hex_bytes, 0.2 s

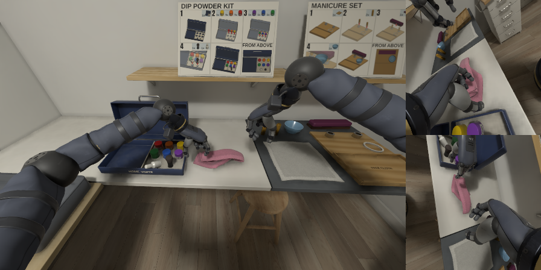R 203 295 387, 28 96 -9, -65 26 71, 34, tips 15 23 124, 24 71 125, 6 71 125, -10 40 66, -22 39 60. L -23 406 420, -1 100 -1, -99 -1 -12, 41, tips 15 -7 124, 15 -82 125, 6 -43 74, -10 -40 66, -21 -39 59. Base. Head -4 36. Camera 497, 0 59 81, 100 0 0

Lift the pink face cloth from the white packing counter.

800800800800800800A638008008008008008008008008008008008008008008007D975A8497F37FF979A188007E2800800822800800800800800800800800800800800800800800800
